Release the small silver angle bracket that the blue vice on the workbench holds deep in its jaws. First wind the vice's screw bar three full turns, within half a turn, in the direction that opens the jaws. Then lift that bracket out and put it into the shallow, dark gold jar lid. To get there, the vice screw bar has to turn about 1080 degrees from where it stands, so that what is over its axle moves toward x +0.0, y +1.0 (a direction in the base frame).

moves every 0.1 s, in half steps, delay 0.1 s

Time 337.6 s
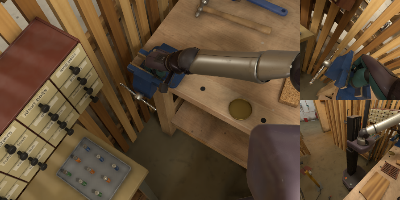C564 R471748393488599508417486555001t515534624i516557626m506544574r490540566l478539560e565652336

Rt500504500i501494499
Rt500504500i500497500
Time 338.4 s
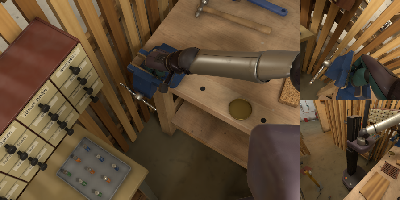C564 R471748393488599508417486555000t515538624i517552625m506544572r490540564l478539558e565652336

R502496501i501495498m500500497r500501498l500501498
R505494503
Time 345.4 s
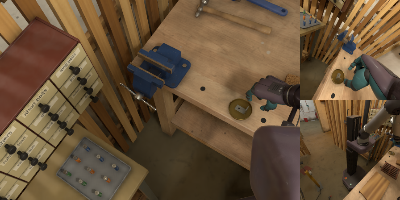C564 R552733356490599509424486563018t515524625i515570626m506544574r491540566l479539559e631629292

hold
R499498498
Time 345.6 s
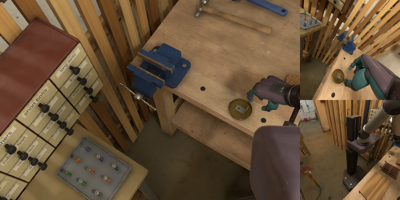C564 R552733355489599508424486563018t515524625i515570626m506544574r491540566l479539559e632629291

hold
hold
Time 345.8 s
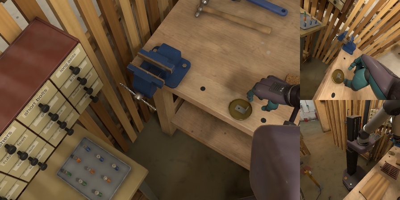C564 R552733355489599508424487563018t515524625i515570626m506544574r491540566l479539559e632629291

hold
hold
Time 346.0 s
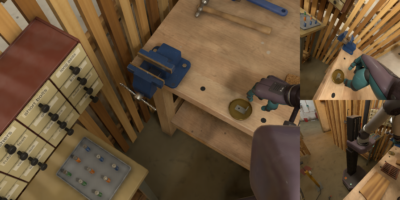C564 R552733355489599508424486563018t515524625i515570626m506544574r491540566l479539559e632629291

hold
hold
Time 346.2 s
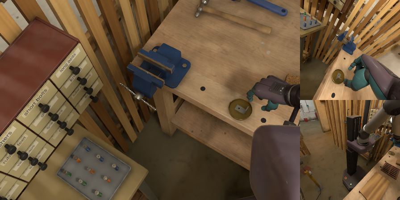C564 R552733355489599508424486563018t515524625i515570626m506544574r491540566l479539559e632629291

hold
hold
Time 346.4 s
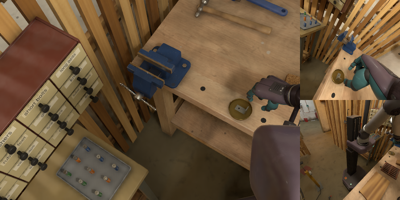C564 R552733355489599508424486563018t515524625i515570626m506544574r491540566l479539559e632629291

hold
hold
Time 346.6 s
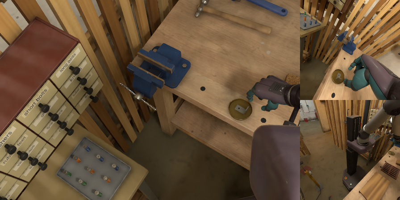C564 R552733355489599508424486563018t515524625i515570626m506544574r491540566l479539559e632629291

hold
hold
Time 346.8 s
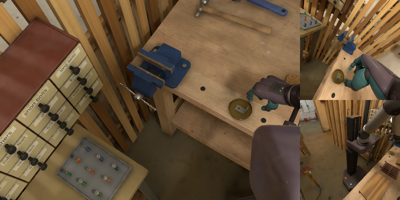C564 R552733355489599508424486563018t515524625i515570626m506544574r491540566l479539559e632629291

hold
hold
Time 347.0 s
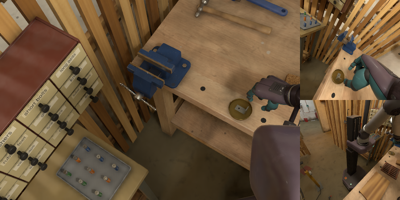C564 R552733355489599508424486563018t515524625i515570626m506544574r491540566l479539559e632629291

done
